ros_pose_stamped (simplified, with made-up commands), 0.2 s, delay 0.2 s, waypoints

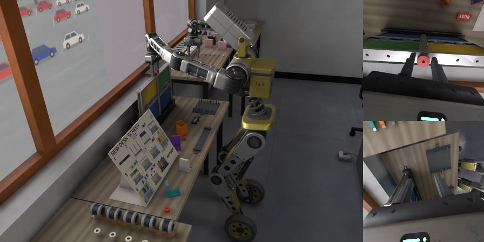R 420 -300 349, 0 0 -100, -100 -1 0, 52. L 561 17 336, 0 0 -100, 14 99 0, 38. Base. Camera -246 1697 1055, 31 -81 -50, -94 -34 -4
right_pose: {position: {x: 0.4198, y: -0.3001, z: 0.3494}, orientation: {x: -0.711, y: 0.703, z: 0.003, w: 0.000}}
right_gripper: {position: 0.0518}
left_pose: {position: {x: 0.5605, y: 0.0175, z: 0.3363}, orientation: {x: -0.072, y: -0.997, z: 0.000, w: 0.002}}
left_gripper: {position: 0.0377}
base: {forward: 0.0000, left: 0.0000, turn_left: 0.000}

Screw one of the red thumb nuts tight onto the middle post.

right_pose: {position: {x: 0.4197, y: -0.3002, z: 0.3492}, orientation: {x: -0.712, y: 0.703, z: 0.000, w: -0.001}}
left_pose: {position: {x: 0.5605, y: 0.0175, z: 0.3365}, orientation: {x: 0.394, y: -0.919, z: 0.001, w: 0.000}}
base: {forward: -0.0003, left: 0.0000, turn_left: 0.000}
